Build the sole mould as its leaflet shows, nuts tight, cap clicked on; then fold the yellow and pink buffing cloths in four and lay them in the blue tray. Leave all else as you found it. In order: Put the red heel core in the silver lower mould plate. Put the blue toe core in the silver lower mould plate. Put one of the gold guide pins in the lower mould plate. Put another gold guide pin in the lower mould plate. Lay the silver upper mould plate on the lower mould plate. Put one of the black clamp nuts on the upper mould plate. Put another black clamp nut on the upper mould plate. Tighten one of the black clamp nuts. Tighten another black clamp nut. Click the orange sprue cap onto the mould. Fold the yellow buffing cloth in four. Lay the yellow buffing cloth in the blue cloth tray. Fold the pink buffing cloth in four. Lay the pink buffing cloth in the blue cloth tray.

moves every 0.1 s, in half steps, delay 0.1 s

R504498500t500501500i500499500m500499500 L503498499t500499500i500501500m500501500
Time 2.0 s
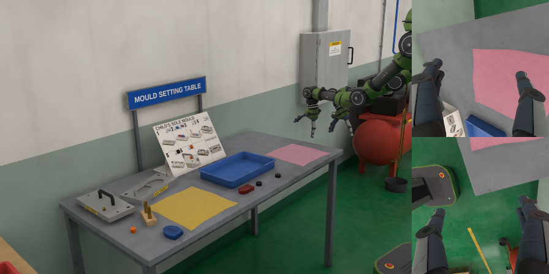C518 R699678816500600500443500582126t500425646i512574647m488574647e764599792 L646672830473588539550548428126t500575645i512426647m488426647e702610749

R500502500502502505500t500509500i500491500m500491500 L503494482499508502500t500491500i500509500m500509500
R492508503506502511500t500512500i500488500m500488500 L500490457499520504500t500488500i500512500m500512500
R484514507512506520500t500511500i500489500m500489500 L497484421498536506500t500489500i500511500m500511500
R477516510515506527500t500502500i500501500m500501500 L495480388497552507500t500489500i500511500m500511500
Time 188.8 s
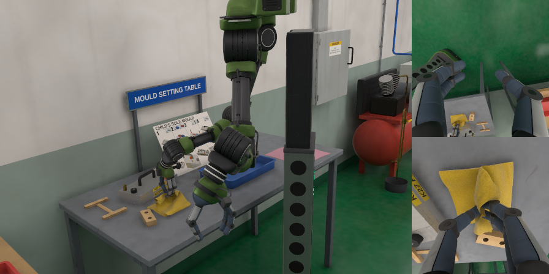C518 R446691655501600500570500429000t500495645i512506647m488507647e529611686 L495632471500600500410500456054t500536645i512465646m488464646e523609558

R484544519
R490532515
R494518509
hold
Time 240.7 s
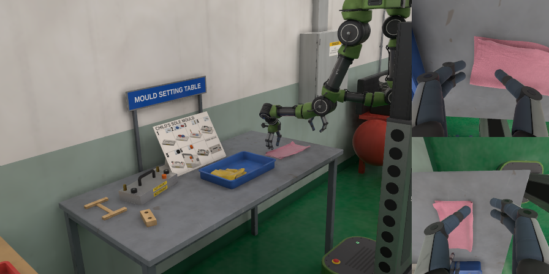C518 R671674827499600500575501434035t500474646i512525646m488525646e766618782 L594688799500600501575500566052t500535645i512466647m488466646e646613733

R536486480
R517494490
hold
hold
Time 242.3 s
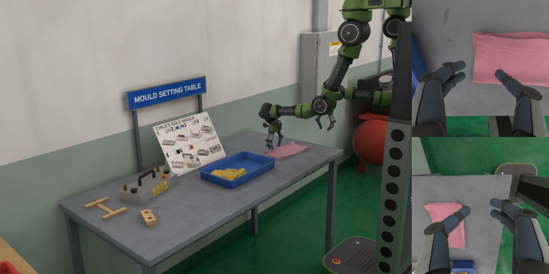C518 R677671824500600500575500434035t500474646i512525646m488525646e770617780 L595688798500600500578500563052t500535645i512466647m488466646e646613733

L504554495503494499500
L504558495501494498500
L503548497
L501536498
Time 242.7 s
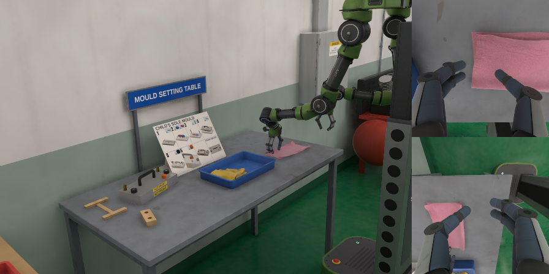C518 R677671824500600500575500434035t500474646i512525646m488525646e770617780 L595696798501600500576499565052t500535645i512466647m488466646e644612734

L501526498502498501500
L503520499
L503512499
hold
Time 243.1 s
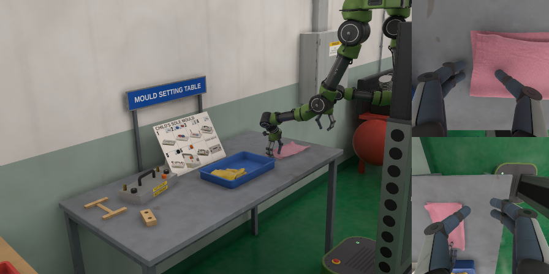C518 R677672824500600500575500434035t500474646i512525646m488525646e770617780 L595701798501600501575499566052t500535645i512466647m488466646e643612735

hold
hold
hold
L504500500t500495500i500505500m500505500
L506498500
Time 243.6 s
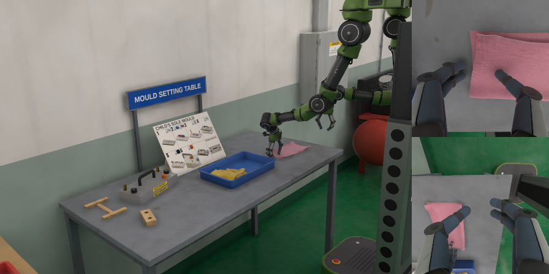C518 R677672824500600500575500434035t500474646i512525646m488525646e770617780 L595701798501600501575499566051t500535645i512466647m488466646e643612735

L510498502
L510498502t500495500i500505500m500505500
L509500504t500495500i500505500m500505500
L509500504t500495500i500505500m500505500
